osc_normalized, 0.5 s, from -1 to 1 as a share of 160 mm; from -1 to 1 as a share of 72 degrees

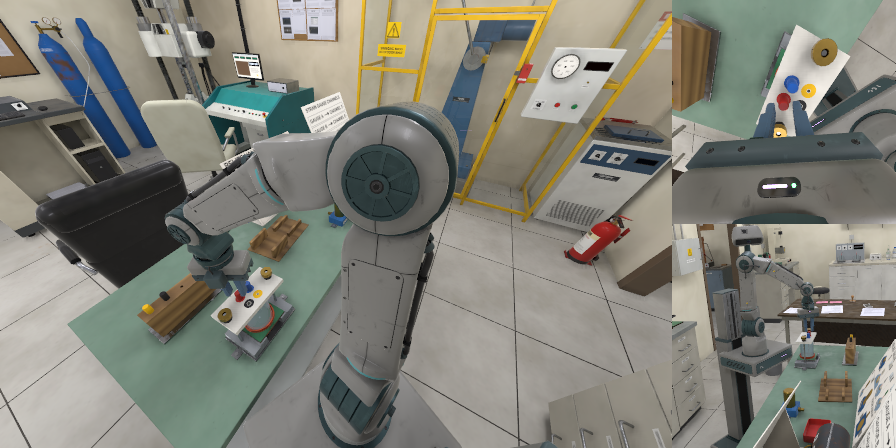R 373 123 1053, 1 -1 -100, -58 -82 0, 24. Base. Camera -8 102 1529, 61 -44 -66, -59 -81 0

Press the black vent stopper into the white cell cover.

[0.113, 0.115, 0.122, 0.006, 0.005, 0.039, 0.56, 0.000, 0.000, 0.000]
